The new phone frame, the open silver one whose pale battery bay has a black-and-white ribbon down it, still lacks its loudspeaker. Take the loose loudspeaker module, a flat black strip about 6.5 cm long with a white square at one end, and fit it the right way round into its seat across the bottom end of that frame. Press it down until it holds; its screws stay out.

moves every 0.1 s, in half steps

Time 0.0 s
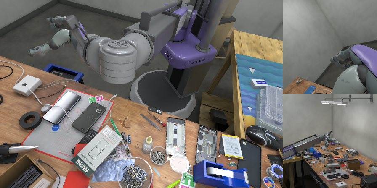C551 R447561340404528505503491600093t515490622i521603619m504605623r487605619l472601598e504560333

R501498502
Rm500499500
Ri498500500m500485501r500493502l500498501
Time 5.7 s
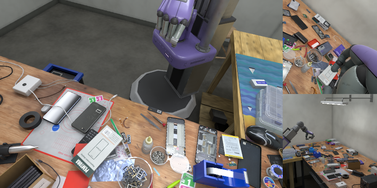C551 R530565348500600500466500406015t517525604i517571605m506537587r492531578l482532570e540530394

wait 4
R499498503
hold
hold
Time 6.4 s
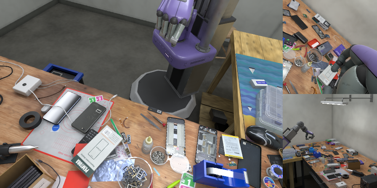C551 R530564348500600500466500406015t517525604i517571605m506537587r492531578l482532570e540530394

hold
R499500503
R499508503e502510499
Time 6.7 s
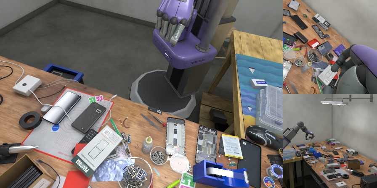C551 R530565348500600500466500406015t517525604i517571605m506537587r492531578l482532570e540530395

R499516503e502518499
R498526501e501528497
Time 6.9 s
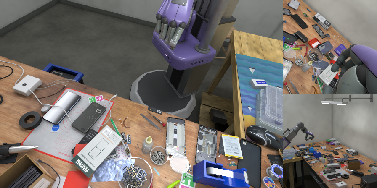C551 R530567348500600500466500406015t517525604i517571605m506537587r492531578l482532570e540532395

R498532501e499534498
R499540503e502542499
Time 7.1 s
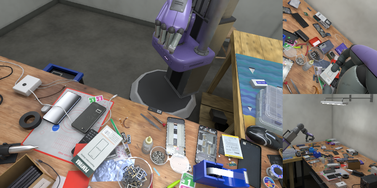C551 R529571348500600500466500406015t517525604i517571605m506537587r492531578l482532570e540536394

R499548503e502550499
R499554503e500554500
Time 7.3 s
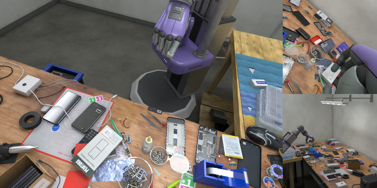C551 R529577348500600500466500406015t517525604i517571605m506537587r492531578l482532570e540541395

R499548503e502550499
R499544503e502546499
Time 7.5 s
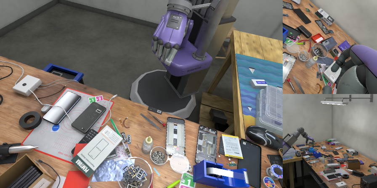C551 R529582348500600500466500406015t517525604i517571605m506537587r492531578l482532570e540547395

R500542500e501544497
R500542500e501544497
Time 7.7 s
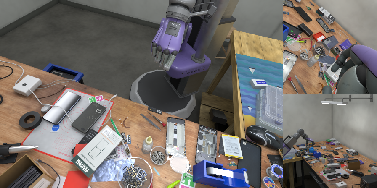C551 R530587348500600500466500406015t517525604i517571605m506537587r492531578l482532570e540552395

R499542503e502544499
R499542503e500544500
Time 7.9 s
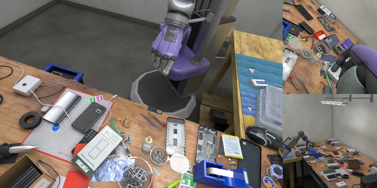C551 R530592348500600500466500406015t517525604i517571605m506537587r492531578l482532570e540556395

R498544501e500544500
R498540501e499542498
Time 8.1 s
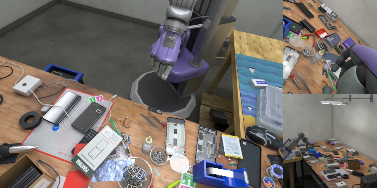C551 R529597348500600500466500406015t517525604i517571605m506537587r492531578l482532570e540561395

R499542503e500544500
R499544503e500546500
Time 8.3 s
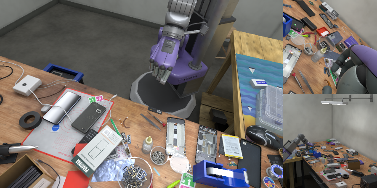C551 R529601348500600500466500406015t517525604i517571605m506537587r492531578l482532570e540566395

R499544503e502546499
R499540503e500542500
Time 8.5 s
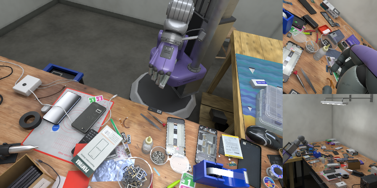C551 R529606348500600500466500406015t517525604i517571605m506537587r492531578l482532570e540571395

R501540502e502542499
R500544500e501546497
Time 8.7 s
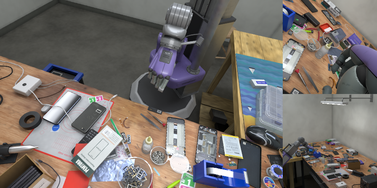C551 R530611348500600500466500406015t517525604i517571605m506537587r492531578l482532570e540575395

R498546501e502546499
R498542501e499544498
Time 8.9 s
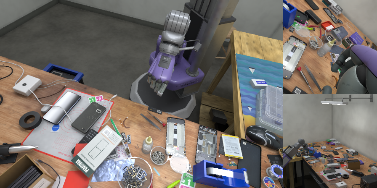C551 R529616348500600500466500406015t517525604i517571605m506537587r492531578l482532570e540580395

R499540503e500542500
R501542502e500544500
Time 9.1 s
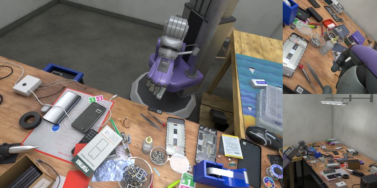C551 R529619348500600500466500406015t517525604i517571605m506537587r492531578l482532570e540585395

R499544503e500546500
R498546501e499548498
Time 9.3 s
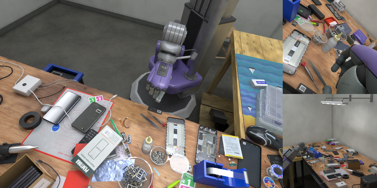C551 R529625348500600500466500406015t517525604i517571605m506537587r492531578l482532570e540590395

R498544501e501546497
R501538502e502540499
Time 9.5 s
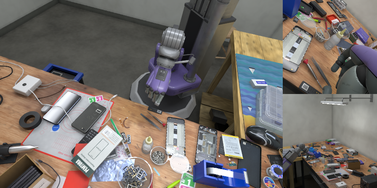C551 R529630348500600500466500406015t517525604i517571605m506537587r492531578l482532570e540595395

R501530502e499534498
R499522503e499526498
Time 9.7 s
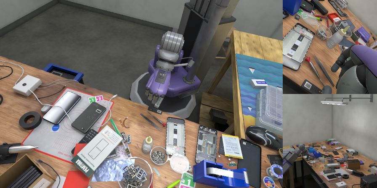C551 R530633348500600500466500406015t517525604i517571605m506537587r492531578l482532570e540598395

R498512501
Re502504499
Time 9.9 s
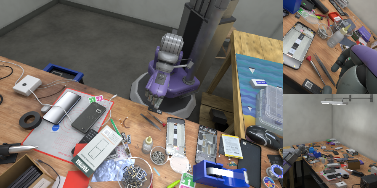C551 R529634348500600500466500406015t517525604i517571605m506537587r492531578l482532570e540600395

hold
hold
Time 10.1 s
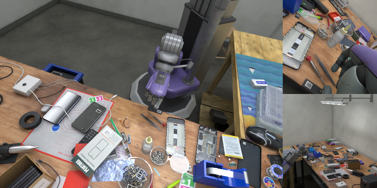C551 R529634348500600500466500406015t517525604i517571605m506537587r492531578l482532570e540600394

R499500503
hold
R499504503t500502500i500498500
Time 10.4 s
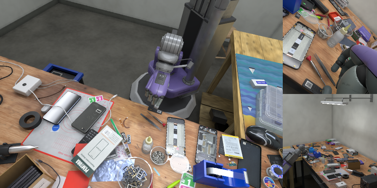C551 R529634348500600500466500406015t517525604i517571605m506537587r492531578l482532570e540600395

R497520502i500497499m500500499
R495538503500498500500t501510497i502490496m500499497r500499497l501500498
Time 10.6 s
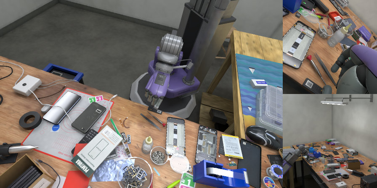C551 R529636348500600500466500406013t517526604i517570605m506537587r492531578l482532570e540602395

R495550503t500502500i500498500m500499500r499500500l500500501
R495552503t501506498i501494498m500499499r500500498l501500499
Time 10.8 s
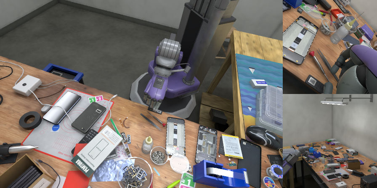C551 R529641348500600500467500406005t518531602i519564603m506536585r491531577l482532570e539606395

R495548503t500497502i499503502m500501502r500500501l500500501
R498540504m500501501
